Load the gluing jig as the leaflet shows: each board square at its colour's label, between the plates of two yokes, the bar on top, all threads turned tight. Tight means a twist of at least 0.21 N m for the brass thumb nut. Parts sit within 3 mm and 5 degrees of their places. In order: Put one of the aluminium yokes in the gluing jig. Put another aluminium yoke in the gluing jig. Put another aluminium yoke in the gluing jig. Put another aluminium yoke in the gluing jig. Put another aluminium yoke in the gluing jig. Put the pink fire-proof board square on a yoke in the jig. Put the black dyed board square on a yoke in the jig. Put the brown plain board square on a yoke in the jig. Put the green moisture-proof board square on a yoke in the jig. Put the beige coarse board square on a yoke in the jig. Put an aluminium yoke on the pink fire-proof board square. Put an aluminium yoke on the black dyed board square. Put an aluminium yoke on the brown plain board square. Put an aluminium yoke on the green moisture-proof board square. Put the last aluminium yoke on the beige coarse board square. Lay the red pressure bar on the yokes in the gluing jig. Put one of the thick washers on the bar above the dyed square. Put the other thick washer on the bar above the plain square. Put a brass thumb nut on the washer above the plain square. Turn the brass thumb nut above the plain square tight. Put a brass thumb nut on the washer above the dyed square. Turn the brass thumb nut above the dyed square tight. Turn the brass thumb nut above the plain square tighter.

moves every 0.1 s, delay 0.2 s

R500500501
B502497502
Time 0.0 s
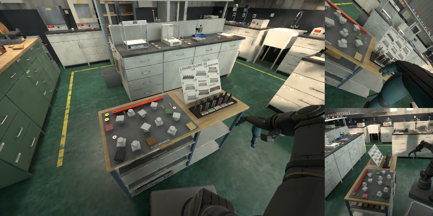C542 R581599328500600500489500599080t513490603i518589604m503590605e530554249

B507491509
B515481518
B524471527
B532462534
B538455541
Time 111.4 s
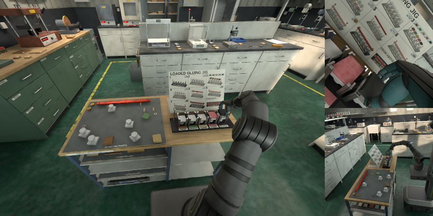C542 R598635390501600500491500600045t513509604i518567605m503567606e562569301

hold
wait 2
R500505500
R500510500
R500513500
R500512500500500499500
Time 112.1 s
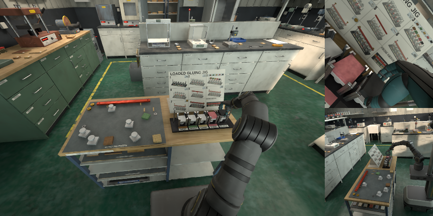C542 R598636390501600500491500600045t513509604i518567605m503567606e562570301

R500508500i499491499m501493498
hold
hold
hold
Rt500507500i500496500m500496500
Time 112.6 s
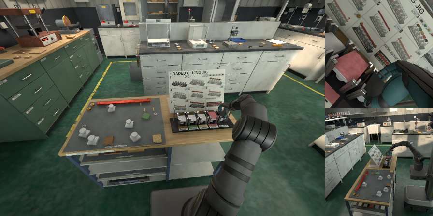C542 R598641397502600500489500599046t513509604i517567605m504567605e564571307

Rt500501500i501500500m500500501
Rt500499500i500501500m500501500
Rt500499500i500502500m500502500
Rt500498500i500502500m500502499
Rt500497500i500503500m500503500
Rt500496500i500505500m500505500
Rt500498500i500504500
hold
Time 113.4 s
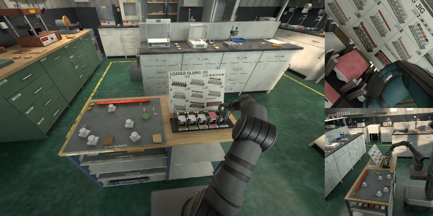C542 R598640390502600500491500600054t513505604i518571605m504571605e563570301

Rt500501500
R499494500
R499483500
R489474499
R473470497
R454473495
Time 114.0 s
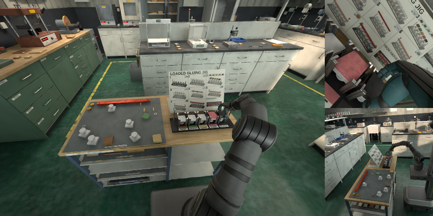C542 R598637390502600500491500600056t513505604i518574605m504574606e562569300

R440479495
R433485496500499501500
R430489497
R429492498
R428494499
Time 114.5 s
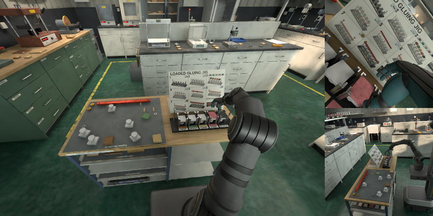C542 R578629395501600501489499599056t513505604i518574605m504574605e551560300

R428495500
R429496500
R429497499
R429498497500499500500
R429498495
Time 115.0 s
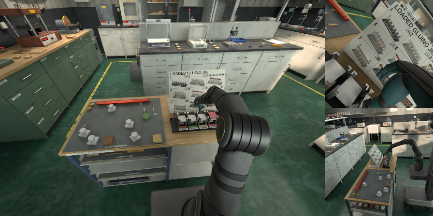C542 R546627395501600501489499599056t513505604i518574605m504574605e540555295

R429499494
R430499492
R430500490499499501500
R430500487
R431501485
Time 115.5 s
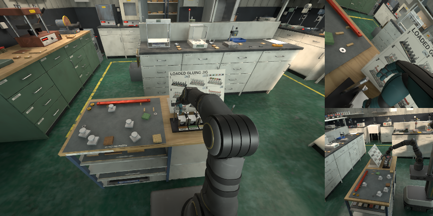C542 R519626392501600501488499599056t513505604i518574605m504574605e532554292

R432502482
R433502480
R433503477500499500500
R434503475
R434504473
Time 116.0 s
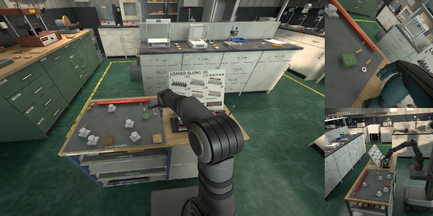C542 R491627386501600500487500599056t513505604i518574605m504574605e523555291

R435504472
R436504470
R437505469500499501500
R437506468
R438507469
